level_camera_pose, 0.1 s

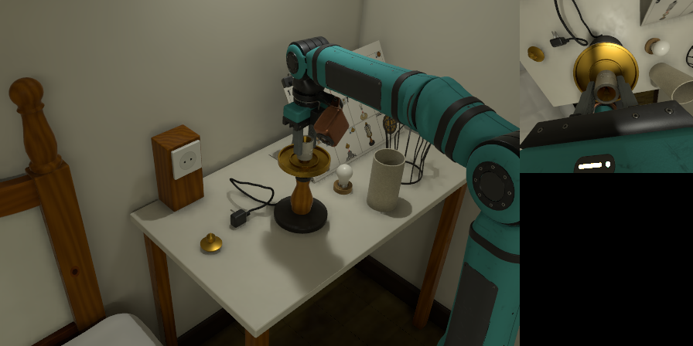R 113 720 1087, 1 100 0, 73 0 68, 38. Camera 938, 0 59 81, 100 -1 0
R528680522501600500573500568038

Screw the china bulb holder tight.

R528680522501600500575499567027
